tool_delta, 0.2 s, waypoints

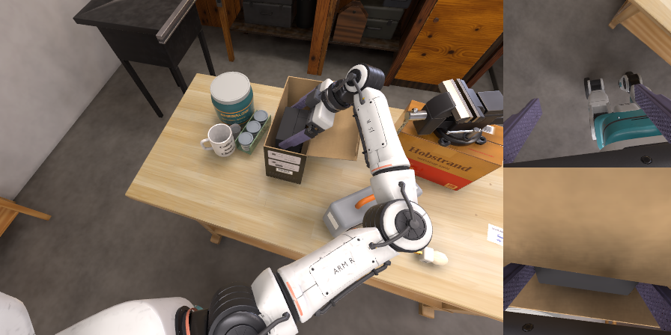R 61 599 443, -55 81 18, -30 1 -95, 128. L -542 360 25, 0 100 0, 90 0 44, 128. Camera 748, -8 89 45, 100 9 0

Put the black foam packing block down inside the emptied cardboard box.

R499500498 L500500500
